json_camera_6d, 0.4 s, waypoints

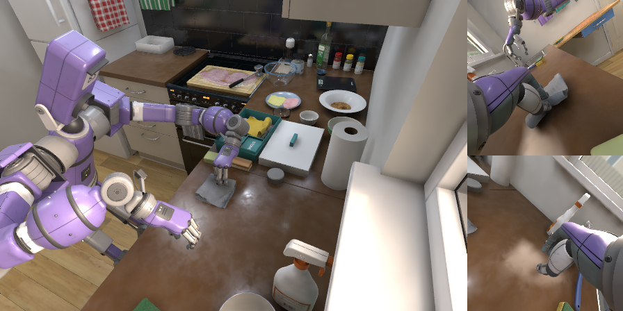R -131 216 705, 13 76 64, 97 3 -24, 28, tips 15 25 124, 21 69 125, 4 69 125, -13 69 121. L -51 97 994, -8 92 38, 38 -33 87, 0, tips 15 -37 124, 21 -50 126, 5 -49 126, -13 -47 122. Base. Camera 754, -5 -75 -66
{"right": {"position": [-0.131, 0.216, 0.705], "rotation": [0.203, -0.653, 0.730, 0.970, 0.033, -0.240], "gripper": 0.028, "thumb": [0.015, 0.025, 0.124], "index": [0.021, 0.069, 0.125], "middle": [0.004, 0.069, 0.125], "ring": [-0.013, 0.069, 0.121]}, "left": {"position": [-0.051, 0.097, 0.994], "rotation": [-0.922, -0.214, 0.322, 0.378, -0.328, 0.866], "gripper": 0.000, "thumb": [0.015, -0.037, 0.124], "index": [0.021, -0.050, 0.126], "middle": [0.005, -0.049, 0.126], "ring": [-0.013, -0.047, 0.122]}, "base": [0.000, 0.000, 0.000]}

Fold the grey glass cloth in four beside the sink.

{"right": {"position": [-0.131, 0.216, 0.705], "rotation": [0.203, -0.653, 0.730, 0.970, 0.033, -0.240], "gripper": 0.029, "thumb": [0.015, 0.025, 0.124], "index": [0.021, 0.069, 0.125], "middle": [0.004, 0.069, 0.125], "ring": [-0.013, 0.069, 0.121]}, "left": {"position": [-0.051, 0.097, 0.994], "rotation": [-0.922, -0.214, 0.321, 0.378, -0.328, 0.866], "gripper": 0.045, "thumb": [0.015, -0.014, 0.124], "index": [0.021, -0.078, 0.125], "middle": [0.003, -0.077, 0.125], "ring": [-0.013, -0.075, 0.122]}, "base": [0.000, 0.000, 0.000]}
